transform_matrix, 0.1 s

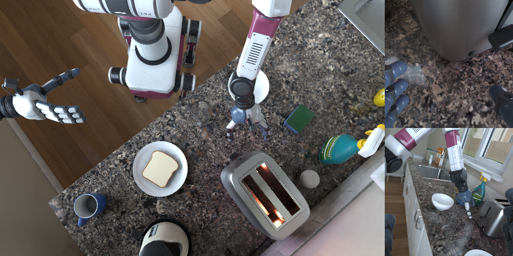R 499 -47 322, -35 93 -7, 87 35 36, 126, tips 0 -75 145, 23 74 147, 0 74 147, -23 74 147. L 523 459 75, 54 25 -80, 24 -96 -14, 98, tips 0 58 145, 23 -58 147, 0 -58 147, -23 -58 147. Camera 681 285 1007, -17 -2 -98, -11 99 0
right matrix: -0.357 0.866 -0.351 0.499 -0.064 0.353 0.934 -0.047 0.932 0.355 -0.071 0.322; gripper: 0.126; thumb: 0.000 -0.075 0.145; index: 0.023 0.074 0.147; middle: 0.000 0.074 0.147; ring: -0.023 0.074 0.147
left matrix: 0.806 0.244 0.539 0.523 0.121 -0.960 0.253 0.459 0.579 -0.139 -0.803 0.075; gripper: 0.098; thumb: 0.000 0.058 0.145; index: 0.023 -0.058 0.147; middle: 0.000 -0.058 0.147; ring: -0.023 -0.058 0.147

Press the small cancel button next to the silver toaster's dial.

right matrix: -0.356 0.866 -0.352 0.499 -0.065 0.353 0.933 -0.048 0.932 0.355 -0.070 0.322
left matrix: 0.708 0.354 0.610 0.528 0.151 -0.921 0.359 0.460 0.689 -0.162 -0.706 0.064; gripper: 0.100; thumb: 0.000 0.059 0.145
